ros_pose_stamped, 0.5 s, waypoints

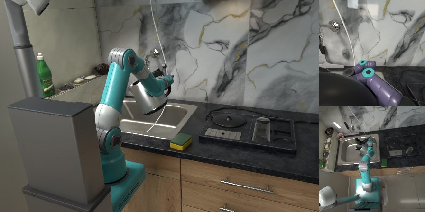R 625 -56 240, 100 -2 1, -2 -100 7, 0, tips 0 1 109, 10 -29 44, -10 -28 44. Camera -629 -535 594, 85 38 -36, 39 -92 -5
pose: {position: {x: 0.6251, y: -0.0559, z: 0.2401}, orientation: {x: 0.703, y: 0.017, z: 0.710, w: 0.029}}
gripper: {position: 0.0000}
thumb: {thumb_x: 0.0000, thumb_y: 0.0008, thumb_z: 0.1089}
index: {index_x: 0.0097, index_y: -0.0290, index_z: 0.0440}
middle: {middle_x: -0.0097, middle_y: -0.0277, middle_z: 0.0442}

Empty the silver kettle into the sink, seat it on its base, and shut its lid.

pose: {position: {x: 0.6221, y: 0.0117, z: 0.2443}, orientation: {x: 0.709, y: 0.086, z: 0.700, w: 0.023}}
thumb: {thumb_x: 0.0000, thumb_y: -0.0009, thumb_z: 0.1092}
index: {index_x: 0.0097, index_y: -0.0031, index_z: 0.0231}
middle: {middle_x: -0.0097, middle_y: 0.0173, middle_z: 0.0202}
